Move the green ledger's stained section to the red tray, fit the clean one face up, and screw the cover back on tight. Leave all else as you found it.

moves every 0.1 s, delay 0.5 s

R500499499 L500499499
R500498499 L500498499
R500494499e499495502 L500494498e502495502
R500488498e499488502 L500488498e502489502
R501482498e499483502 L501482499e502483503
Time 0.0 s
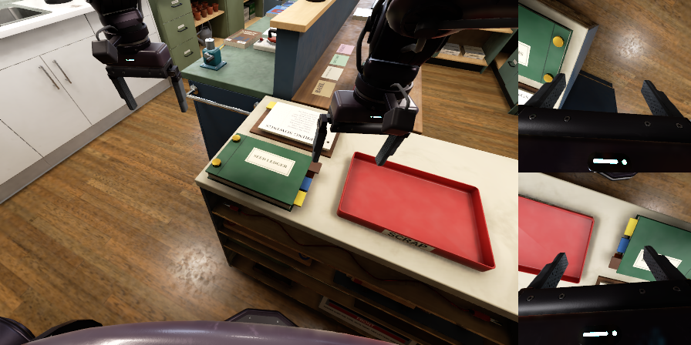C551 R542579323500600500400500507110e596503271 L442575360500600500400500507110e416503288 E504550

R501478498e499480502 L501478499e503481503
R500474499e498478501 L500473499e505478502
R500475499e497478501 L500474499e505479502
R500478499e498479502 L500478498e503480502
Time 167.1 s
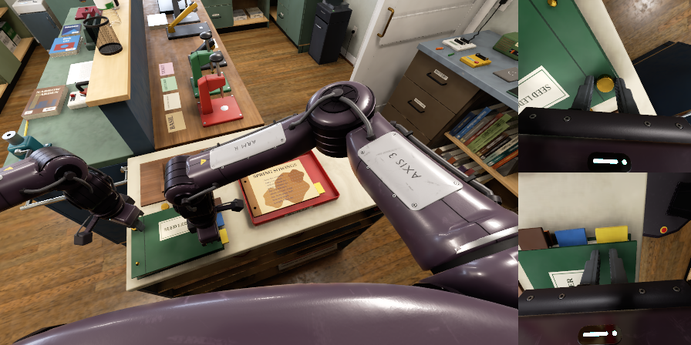C555 R466661306500600500533500406013e532560316 L408660311500600500400500505031e373561253 E494555

hold
hold
hold
hold
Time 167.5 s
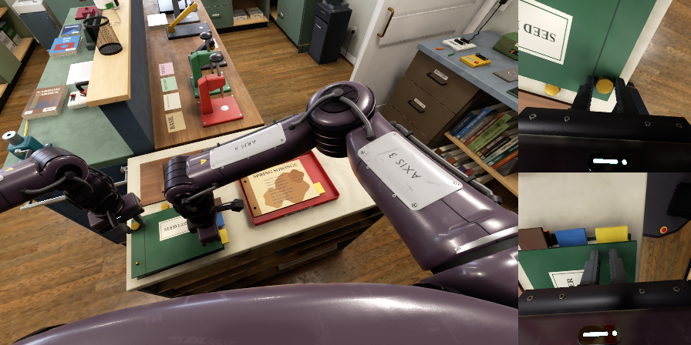C555 R466661306500600500533500406013e532560316 L408660311500600500427500432031e373562253 E494555

L501499500500513500500
L501499500500536500500
L501499500500552500500
L501499500500556500500
L501499500500557500500e501497504
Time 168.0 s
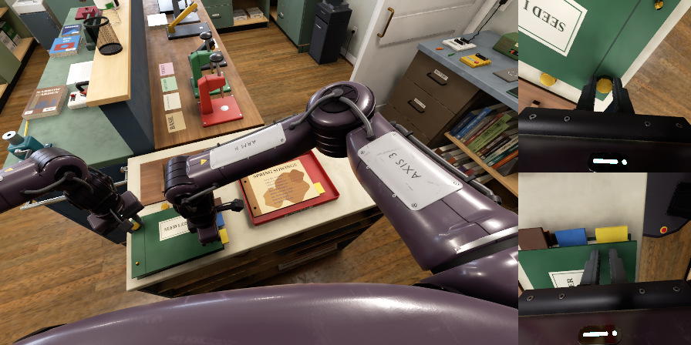C555 R466661306500600500533500406013e532560316 L408660311500600500431500428022e372562253 E494555

L502499500500558500500
L502499500500557500500
L502499500500557500500
L502499500500558500500e501495505
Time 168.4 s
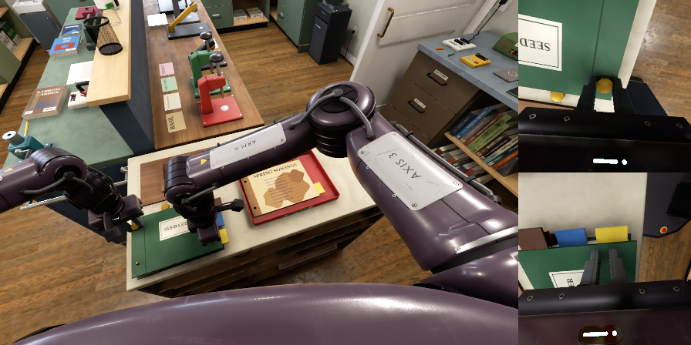C555 R467661306500600500533500406013e532560316 L408660311500600500403500477022e373562253 E494555

L503499500500557500500
L503499499500557500500
L503499499500557500500
L503499499500557500500
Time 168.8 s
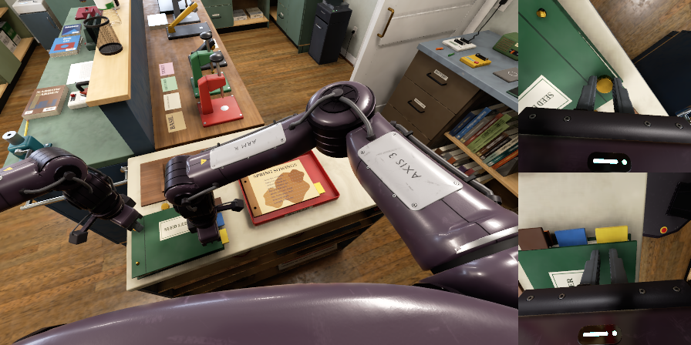C555 R467661306500600500533500406013e532560316 L408660311500600500420500560022e373560254 E494555

L503499499500558500500
L503499499500558499500
L503499498500558499500e501495504
L502499498500558500500
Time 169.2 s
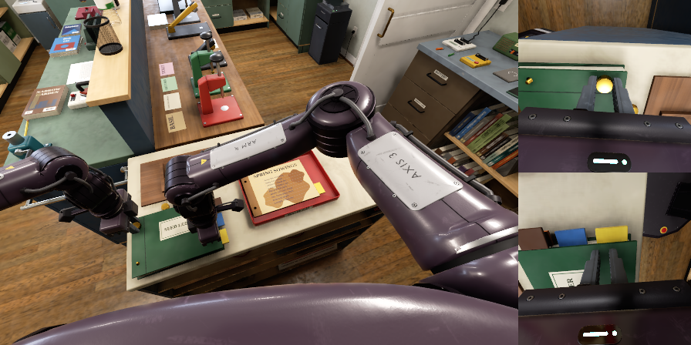C555 R467661306500600500533500406013e533560316 L408660311500600500494500600022e373559254 E494555

L502499498500558500500
L502499498500557500500
L502499499500558500500
L502499499500558500500
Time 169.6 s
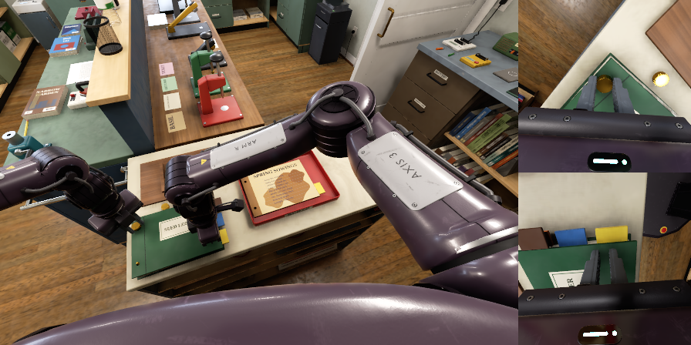C555 R467661306500600500533500406013e533560316 L408660311500600500572500569022e373558255 E494555

L502499499500558500500e501496504
L502499499500558500500
L502499499500559500500
L501499498500558500500
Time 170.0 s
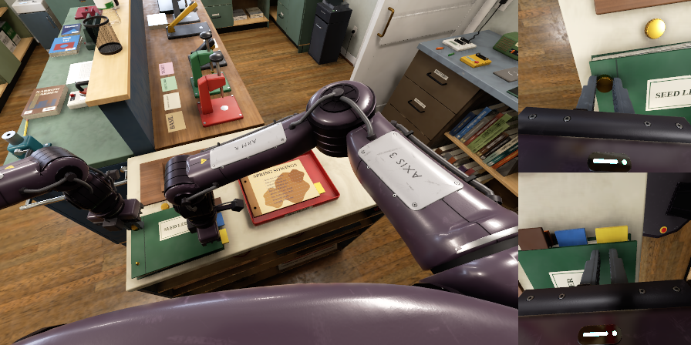C555 R467660306500600500533500406013e532560316 L408660311500600500599500490022e373557255 E494555

L501499498500558500500e501495505
L501499499500545501500
L501499499500523501500
hold
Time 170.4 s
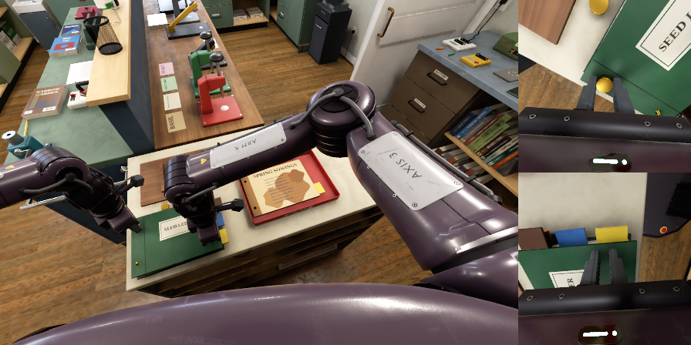C555 R467660306500600500533500406013e532560316 L408660311500600501557500418024e373556255 E494555

hold
L501499499500501500513
hold
hold
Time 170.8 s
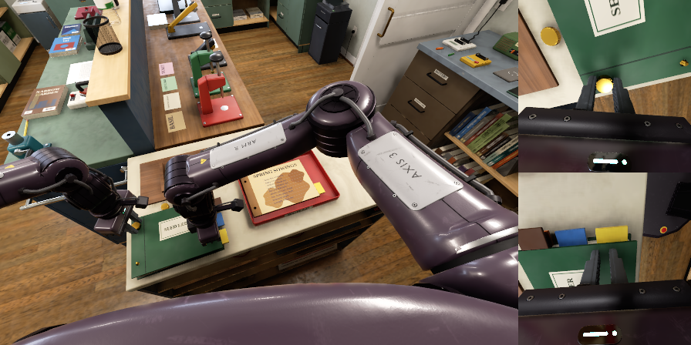C555 R466660306500600500533500406013e532560316 L408660311500600501489501401023e373554256 E494555

hold
hold
hold
hold
hold
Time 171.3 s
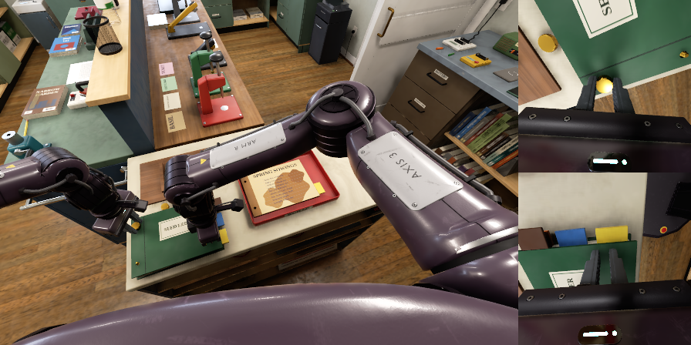C555 R466660306500600500533500406013e532560316 L408660311500600501486501401025e373554256 E494555

L501492499500490500500
L501485499500478500500
L501478500500465500500
L502476501500455500500
L504484503500450500500
L505495506500448500500
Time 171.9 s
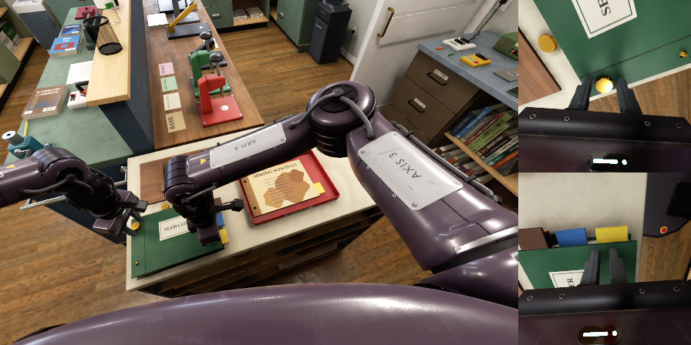C555 R466660306500600500533500406013e532560316 L408659311500600500488500401036e373554256 E494555

Re497502499 L506500507500447500500e504499512
L506501507500448500500
L506500508500448500500
L506501507500448500500
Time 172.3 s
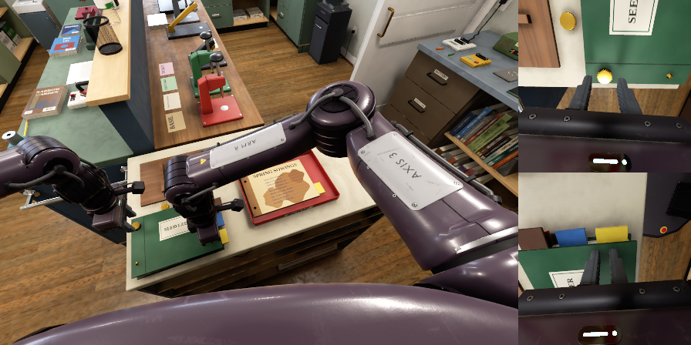C555 R466660306500600500533500406013e532560316 L408650312500600501544501410036e372554254 E494555

L507501507500448500500
L507501507500448500500e503501510
L506500507500448500500e504501510
L506500507500448500500e504502510
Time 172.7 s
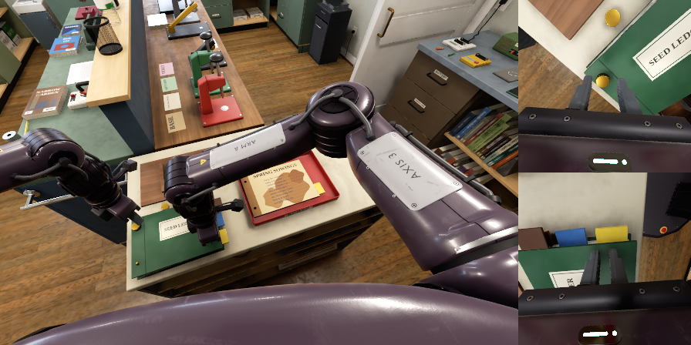C555 R466661306500600500533500406013e532560316 L410651315500600500595500468036e374554258 E494555

L506501507500447500500
L506501507501447500500
L506501506500448500500
L506500507500448500500
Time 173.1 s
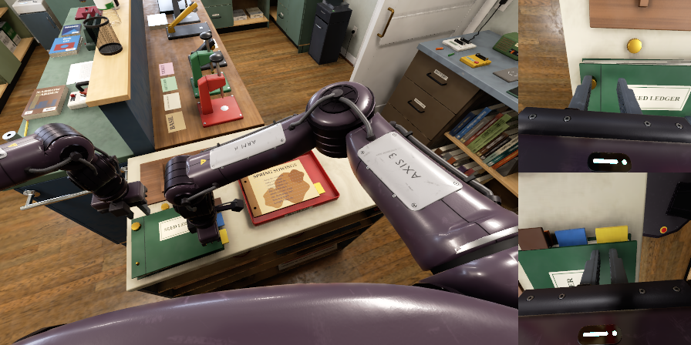C555 R466660306500600500533500406013e532560316 L413651318500600500589500545036e375555262 E494555

L507500508500448500500
L507501507500448500503e505503510
L506501507500448500500e506503511
L506500507500448500500e506505510
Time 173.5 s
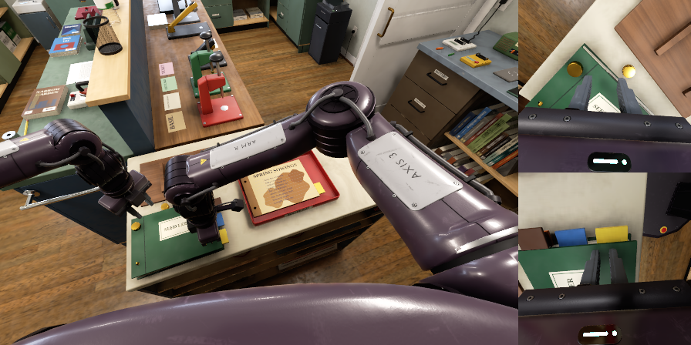C555 R466661306500600500533500406013e532560316 L415652322500600500530499596036e376557265 E494555

L506501506500448500500e506504510
L506501507500448500503
L506500507500449500503
L506500506500452500503
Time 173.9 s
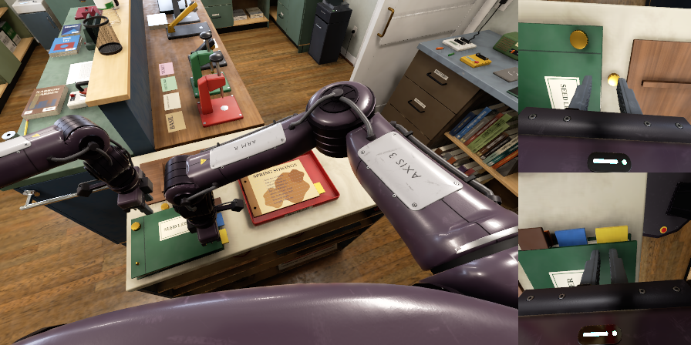C555 R466660306500600500533500406013e532560316 L417652325500600500453500588036e378559268 E494555

L505500505500462500500
L503500503500474500500
L502500501500487500500
hold
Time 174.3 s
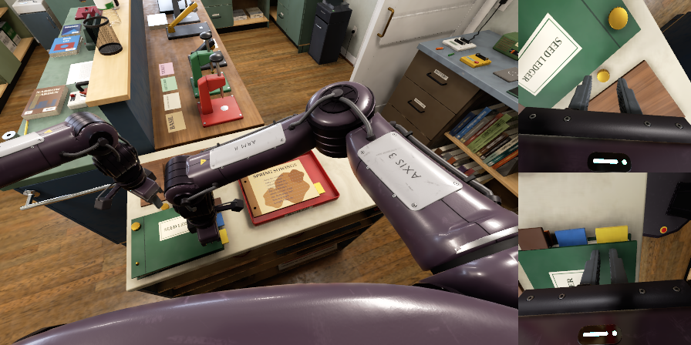C555 R466661306500600500533500406013e532560316 L420653329500600500404500528036e380561272 E494555

hold
hold
hold
L501505499
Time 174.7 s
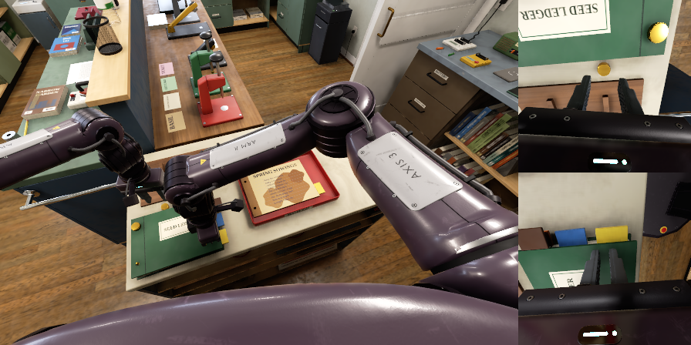C555 R466661306500600500533500406013e532560316 L421654331500600500402500478039e381563273 E494555

L501513499500500500497
L501520499
L501524499
L502522499
L502517499
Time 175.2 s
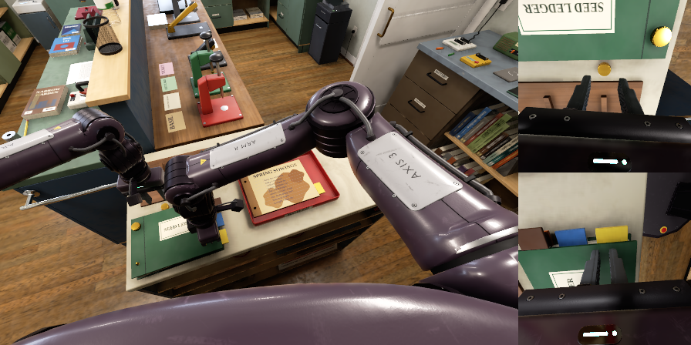C555 R466661306500600500533500406013e532560316 L421654331500600500403500477039e381564273 E494555

L501511500e503502504
L501508499501500500476
L501504500
hold
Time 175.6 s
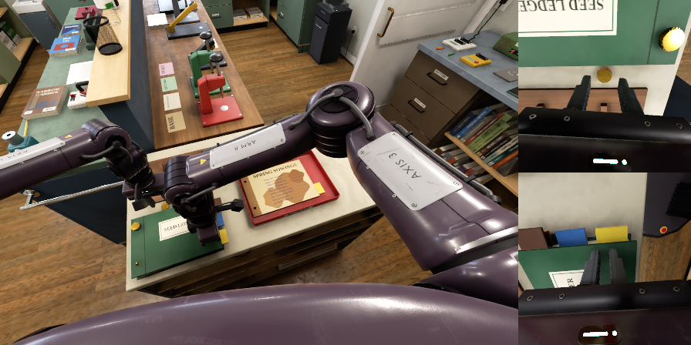C555 R466661306500600500533500406013e532560316 L421663331500600499403500477036e383568274 E494555

hold
hold
hold
L501491499
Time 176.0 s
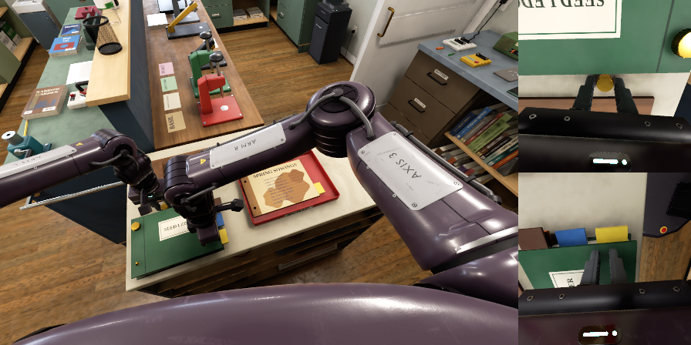C555 R466660306500600500533500406013e532560316 L421668331500600500403500477023e383568275 E494555

L501479498
L501465499
L500456497e495480497
L500457488499503500500e493472494
L499464477499506501500e490468488
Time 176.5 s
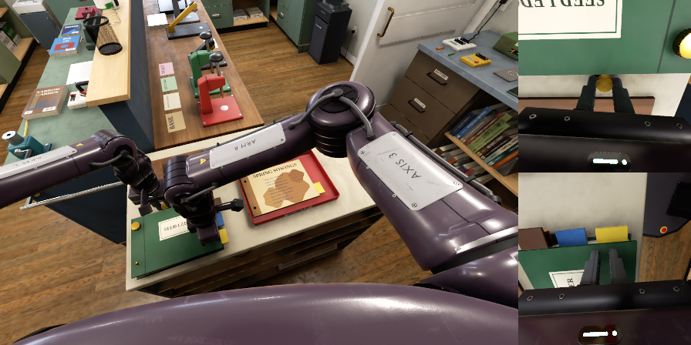C555 R466660306500600500533500406013e532560316 L421667331500600500403500477023e383568275 E494555

L497479466500508501500e487478478
L496492458500510500500e486492470
L496498455499511500500e486499468
L496498456499511500500e488501467
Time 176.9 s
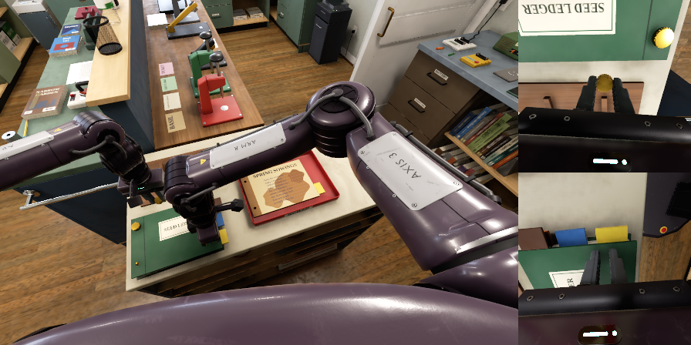C555 R466661305500600500533500406013e532560316 L421650329500600501402500479023e380560272 E494555

L497499456499511500500
L497499456500511500500
L496499456500510500500
L496500458500510500500
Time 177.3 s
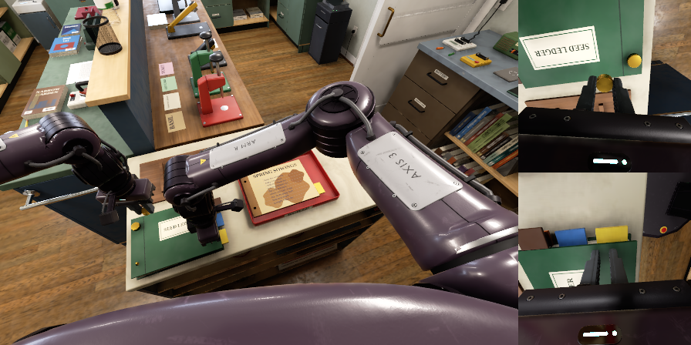C555 R466660306500600500533500406013e532560316 L419644312500600501400500493023e374553259 E494555

L498505471500507500500
L500509484499504500500
L500507494
hold
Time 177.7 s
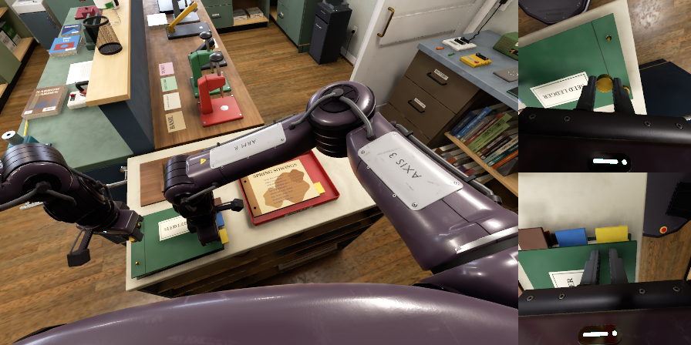C555 R466660306500600500533500406013e532560316 L418644293500600501400500510023e370555241 E494555

L501499499
hold
hold
hold
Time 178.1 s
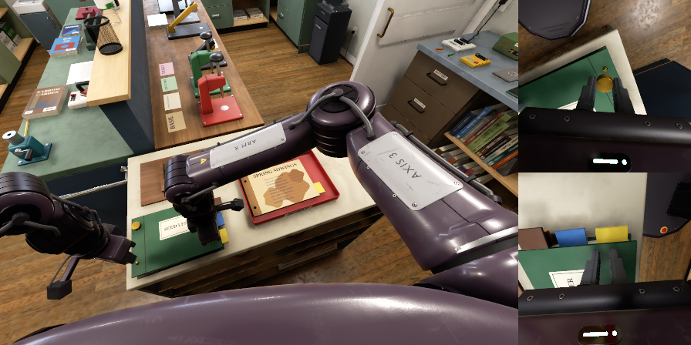C555 R466660306500600500533500406013e532560317 L417647285500600500402500517023e370556234 E494555

L501505500
L501511500
L502515499
L501516499
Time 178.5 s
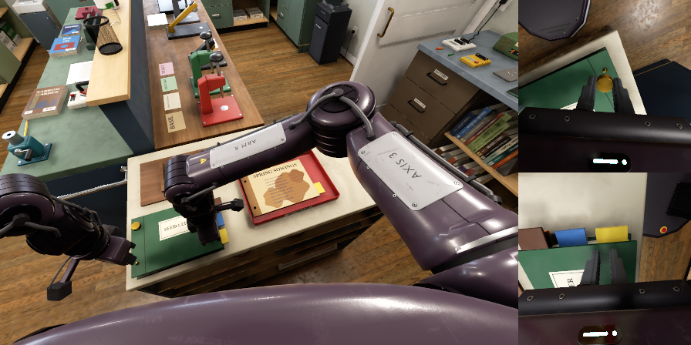C555 R466660306500600500533500406013e532560316 L417647285500600500401500517023e370556234 E494555

L501515499
L501511500
L501505500
hold
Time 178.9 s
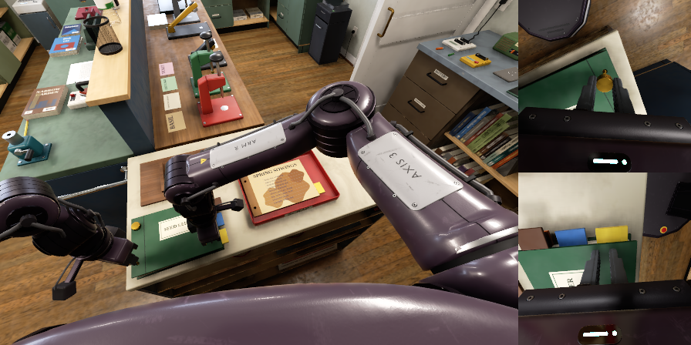C555 R466660306500600500533500406013e532560316 L417651285500600500401500517023e370556235 E494555

hold
L502501498
L502503498
L501504499
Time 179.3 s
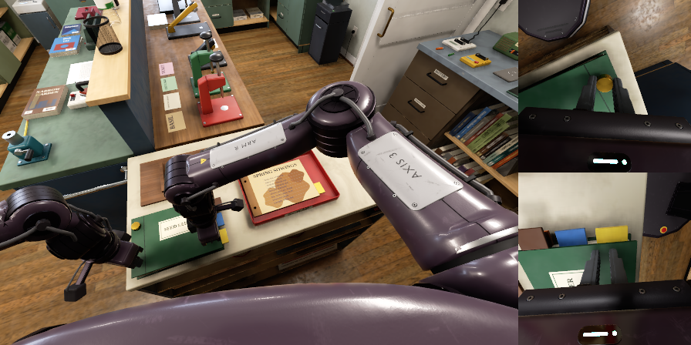C555 R466660306500600500533500406013e532560316 L417657285500600500401500517023e370557237 E494555

L501503500
L501504500
hold
hold
L501500499
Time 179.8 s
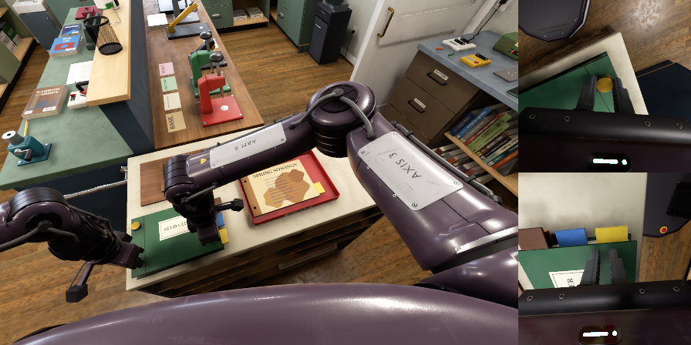C555 R466660306500600500533500406013e532560316 L417657285500600500401500517023e370557237 E494555

L501497499
hold
L501497500
hold
hold
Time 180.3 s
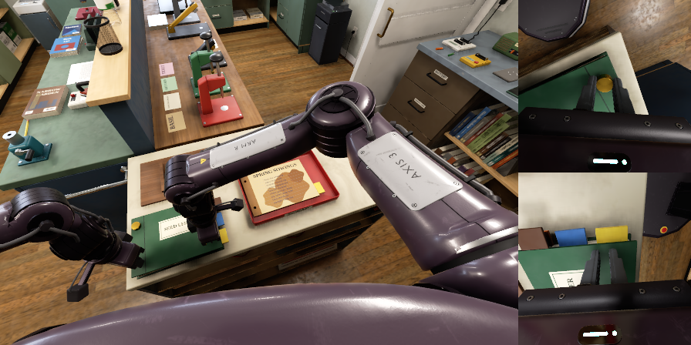C555 R466660306500600500533500405013e532560317 L417657285500600500401500517023e370557238 E494555

hold
L501501498
L501503497
L501504498
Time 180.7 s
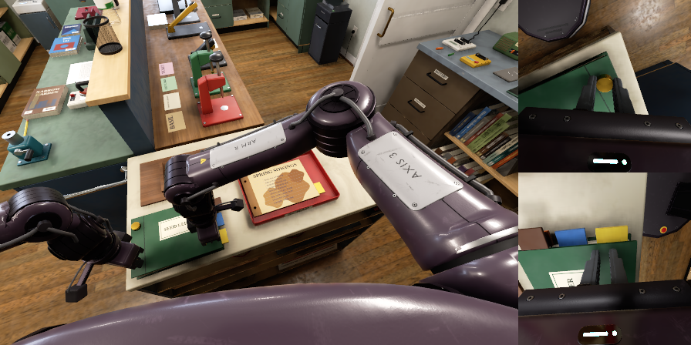C555 R466660306500600500533500406013e532560316 L417657285500600500401500517023e370557237 E494555

L501503499
L501504499
hold
L501504499500500500500
hold
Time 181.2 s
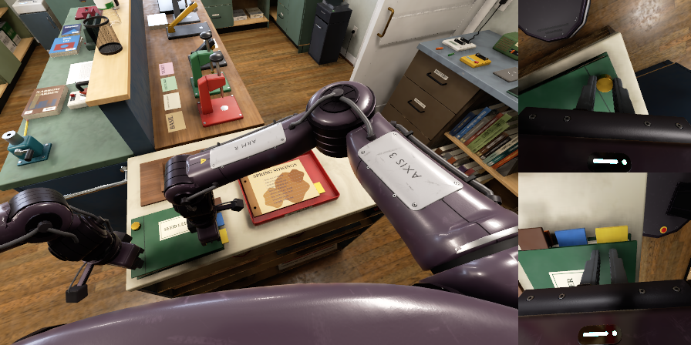C555 R466660306500600500533500406013e532560316 L417657284500600500401500517023e370557237 E494555

L501503499
L501500499
L500497499
hold
L501497499
hold
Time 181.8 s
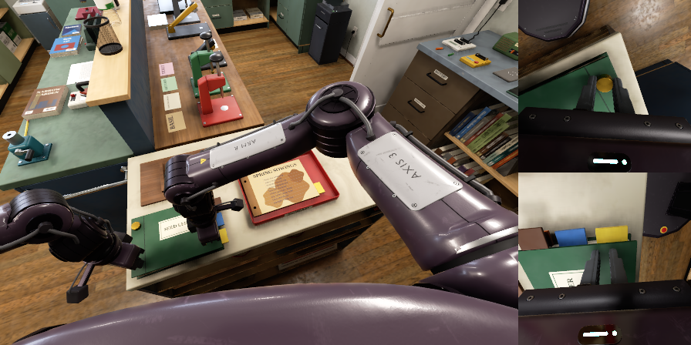C555 R466660306500600500533500405013e532560317 L417657285500600501402500517023e369557237 E494555

hold
hold
L501501502
L501502503
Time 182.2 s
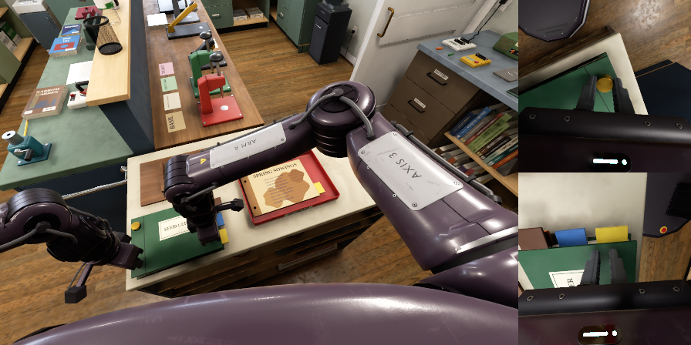C555 R466660306500600500533500406013e532560316 L417657284500600500401500517023e370557236 E494555

L501503502
L500504500
hold
hold
L501500500
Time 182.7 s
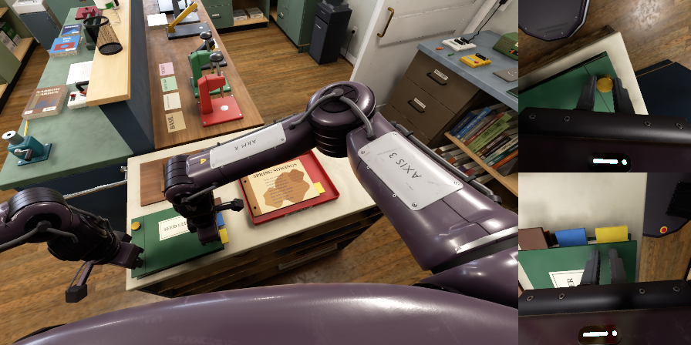C555 R466660306500600500533500406013e532560316 L417657285500600500401500517023e370557238 E494555

hold
L501500500500503500500
L501500500500522500500
L501500500500543500500
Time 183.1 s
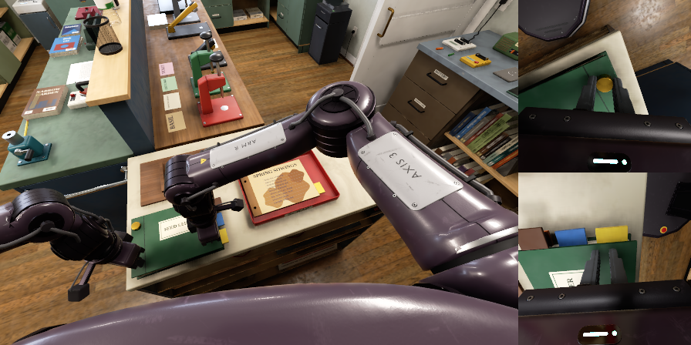C555 R466660306500600500533500405013e532560316 L417658285500600500402500517023e370558238 E494555

L501500500500553500500
L501500500500554500500
L501500500500554500500
L501500500501554500500
L501500500501554500500e500497503
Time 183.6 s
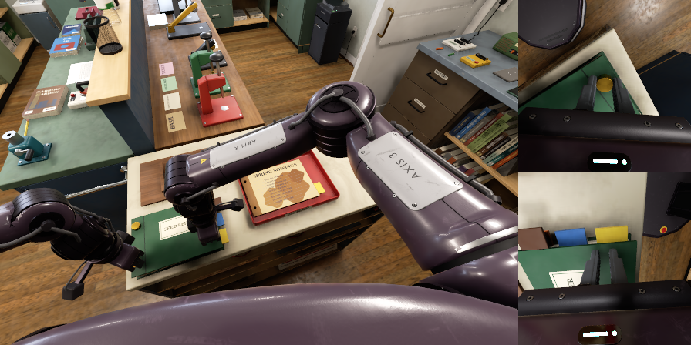C555 R466660306500600500533500405013e532560317 L417658285500600500412500548023e370558238 E494555

L501500500500554500500
L501500500500554500500
L501500499501554500500
L501500499501554500500
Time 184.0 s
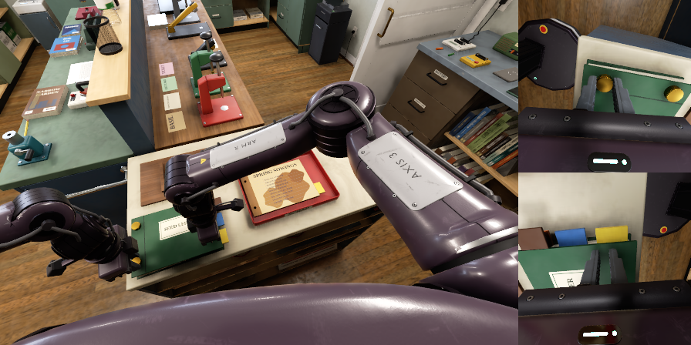C555 R466660306500600500533500405013e532560317 L417658285500600500476500597023e370558238 E494555

L501500499500554500500
L501500499500554500500
L501500499501554500500
L501500499500554500500
